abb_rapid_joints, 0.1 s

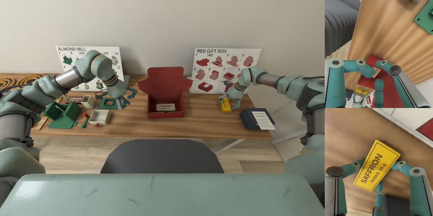R joints 83 49 -111 63 -103 76 -94, 552 -450 19, 0 0 -100, -8 -100 0, 67, tips 0 -47 146, 33 20 146, -33 20 146. L joints 69 46 -67 113 -132 111 86, 456 183 152, 1 -20 -98, 53 83 -17, 9, tips 0 0 147, 16 -9 108, -17 -9 109. Torso joints 413. Base. Head 0 55. Camera 99 -1 617, 57 0 -82, 0 -100 0
T_ROB_R: MoveAbsJ [82.9,49.4,-111.2,63.2,-103.1,75.7,-93.8], vmax, fine, tool0;
T_ROB_R: g_MoveTo 66.5;
T_ROB_R: Set_thumb [0.0,-47.0,146.3];
T_ROB_R: Set_index [32.6,20.3,146.1];
T_ROB_R: Set_middle [-32.5,20.3,145.7];
T_ROB_L: MoveAbsJ [69.3,46.4,-67.3,113.4,-131.9,111.3,85.6], vmax, fine, tool0;
T_ROB_L: g_MoveTo 9.3;
T_ROB_L: Set_thumb [0.0,-0.1,146.7];
T_ROB_L: Set_index [16.3,-9.3,108.3];
T_ROB_L: Set_middle [-16.6,-9.5,108.6];
Set_torso [413.2];
Set_base [0.0,0.0,0.0];
Set_head [-0.1,55.1];

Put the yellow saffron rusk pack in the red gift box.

T_ROB_R: MoveAbsJ [84.5,50.0,-111.5,64.3,-103.5,77.1,-93.9], vmax, fine, tool0;
T_ROB_R: g_MoveTo 51.5;
T_ROB_R: Set_thumb [0.0,-38.2,145.4];
T_ROB_R: Set_index [29.6,14.4,145.1];
T_ROB_R: Set_middle [-30.2,14.8,144.7];
T_ROB_L: g_MoveTo 9.6;
T_ROB_L: Set_thumb [0.0,-0.3,146.5];
T_ROB_L: Set_index [16.8,-9.3,108.7];
T_ROB_L: Set_middle [-17.0,-9.5,108.4];
